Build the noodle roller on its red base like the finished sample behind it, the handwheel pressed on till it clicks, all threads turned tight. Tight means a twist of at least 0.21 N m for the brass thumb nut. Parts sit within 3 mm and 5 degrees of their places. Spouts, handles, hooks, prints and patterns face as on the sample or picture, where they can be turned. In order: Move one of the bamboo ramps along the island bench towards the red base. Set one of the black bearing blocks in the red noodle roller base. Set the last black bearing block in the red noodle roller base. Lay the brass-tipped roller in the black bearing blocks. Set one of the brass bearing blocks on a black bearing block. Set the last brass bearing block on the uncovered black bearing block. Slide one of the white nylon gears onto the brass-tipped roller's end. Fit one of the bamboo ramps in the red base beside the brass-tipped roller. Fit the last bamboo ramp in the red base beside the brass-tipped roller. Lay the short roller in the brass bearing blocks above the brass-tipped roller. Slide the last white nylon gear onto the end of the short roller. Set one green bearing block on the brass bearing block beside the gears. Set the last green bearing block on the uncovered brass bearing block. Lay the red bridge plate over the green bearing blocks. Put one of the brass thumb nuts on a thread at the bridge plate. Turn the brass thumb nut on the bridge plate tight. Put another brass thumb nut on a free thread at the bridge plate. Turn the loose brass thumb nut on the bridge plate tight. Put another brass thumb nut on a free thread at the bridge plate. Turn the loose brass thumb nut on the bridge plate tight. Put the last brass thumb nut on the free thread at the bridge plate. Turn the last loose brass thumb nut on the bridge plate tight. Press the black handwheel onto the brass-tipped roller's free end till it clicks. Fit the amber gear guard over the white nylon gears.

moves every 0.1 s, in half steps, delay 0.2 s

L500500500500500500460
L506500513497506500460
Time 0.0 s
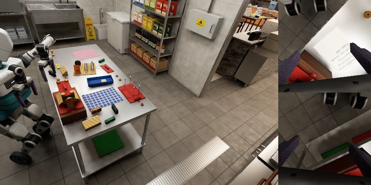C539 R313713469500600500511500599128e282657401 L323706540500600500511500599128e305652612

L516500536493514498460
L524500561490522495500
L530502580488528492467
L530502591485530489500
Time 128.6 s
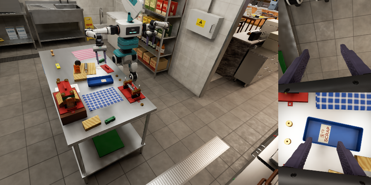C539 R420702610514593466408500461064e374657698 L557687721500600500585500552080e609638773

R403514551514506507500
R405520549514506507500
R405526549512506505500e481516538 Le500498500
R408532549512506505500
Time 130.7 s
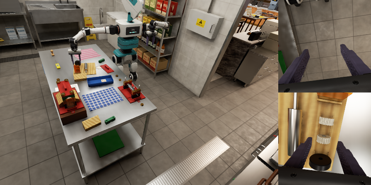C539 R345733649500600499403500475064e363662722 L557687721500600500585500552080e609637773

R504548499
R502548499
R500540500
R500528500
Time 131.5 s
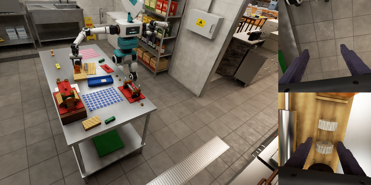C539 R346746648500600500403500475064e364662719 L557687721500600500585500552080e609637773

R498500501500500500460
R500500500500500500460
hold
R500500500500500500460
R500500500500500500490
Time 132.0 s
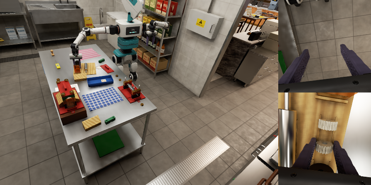C539 R346746648500600500403500475037e364662720 L557687721500600500585500552080e609637773

R500500500500500500490
R500500500500500500490
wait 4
R504474499e498506504
R512446495e498504513
R530426489500498500500e498498504
R546416486500496500500
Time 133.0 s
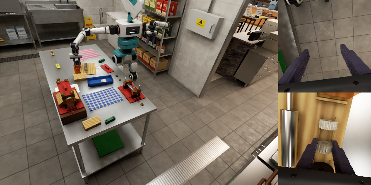C539 R347741648500600500403500475037e363663721 L557687721500600500585500552080e609637773

R554410482
R556412482502496499500
R562418480
R571428478502496499500
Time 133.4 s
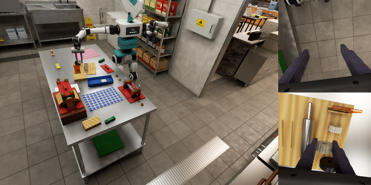C539 R357724645500600499404499473037e363662721 L557687721500600500585500552080e609637773

R583442473502494499500
R590456469500494500500
R594470468500494500500
R598482467500492500500
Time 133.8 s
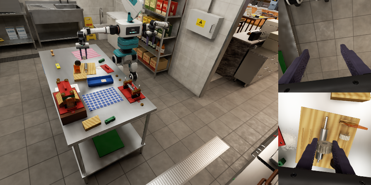C539 R373709639500600500405500470037e366659714 L557687721500600500585500552080e609637773

R601492467499492498500
R601498467499494498500
R600500465499494498500
R601500467502492499500
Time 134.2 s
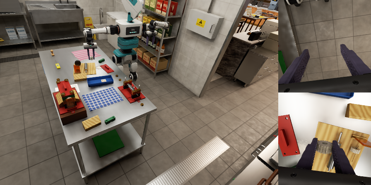C539 R398705631500600499407499464037e373657700 L557687721500600500585500552080e609637773

R600500468502492499500e549484444
R600500465500494500500e552482447
R600500465499494498500e554484450
R598500467499494498500
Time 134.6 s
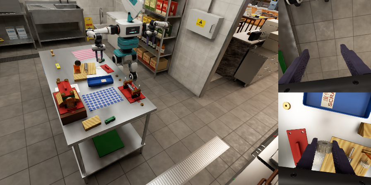C539 R421705624500600500409500459037e384654687 L557687721500600500585500552080e609637773

R600498465499494498500
R601500467500494500500
R601500467500492500500
R600500465497492500500
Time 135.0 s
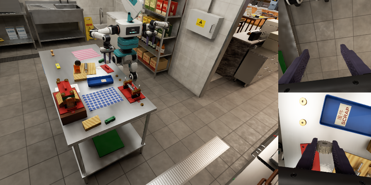C539 R443705617500600501411500455037e399651676 L557687721500600500585500552080e609637773

R598500467497494500500
R597500468499494498500
R583500473499494498500
R559500480
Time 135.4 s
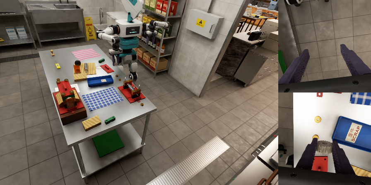C539 R462705610500600500413500451037e414650669 L557687721500600500585500552080e609637773

R530500489
R507500496500498500500
hold
R500500500500500500500
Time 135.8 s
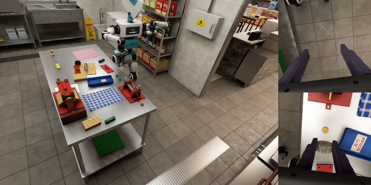C539 R473705607500600500414500449037e429649666 L557687721500600500585500552080e609637773

B501500500
B506500500
B515500500
B525500500
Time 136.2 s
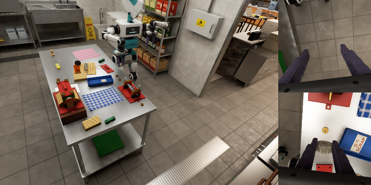C539 R474705606500600500414500449037e429649665 L558687720500600500585500552080e609637772

B535500500
B543500501
B551500501
B557500500
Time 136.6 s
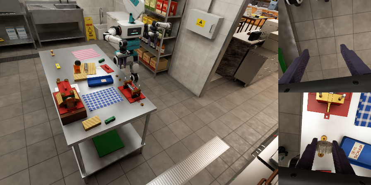C539 R480705596500600500414500449037e434649657 L564687710500600500585500552080e614637764

B561500500
B564500500
B566500501
B566500501
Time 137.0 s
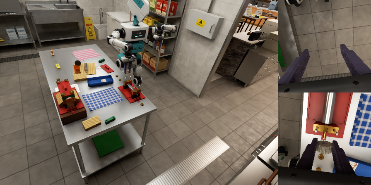C539 R495705570500600500414500448037e451649630 L579687685500600500585500552080e630637737

B564500500
B560500500
B555500500
R498498501 B549500501
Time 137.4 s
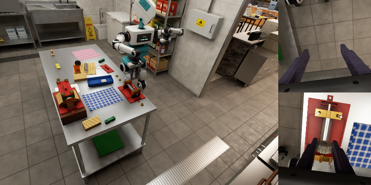C539 R510706546500600500414500448037e466649605 L594687660500600500585500552080e645637712

B542500501
B533500500
B523500500
B513500500
